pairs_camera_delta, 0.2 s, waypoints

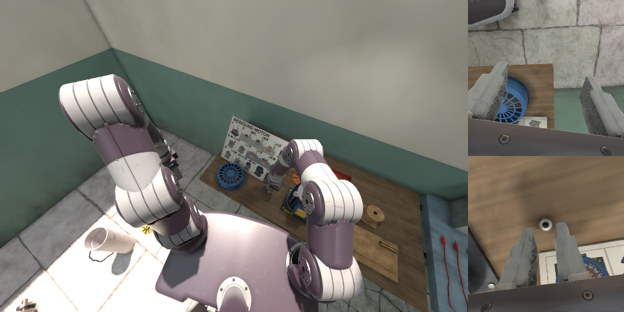R 209 196 917, 0 57 82, -81 -48 34, 24. L -274 68 704, 0 57 82, -72 -57 39, 80. Base. Camera 914, 0 -57 -82

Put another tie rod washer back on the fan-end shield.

R: position x=+0 y=+8 z=+11 rotation rx=+0.4 ry=-1.8 rz=-2.6 | L: position x=+0 y=+0 z=+0 | base forward=+0 left=+0 turn_left=+0.0
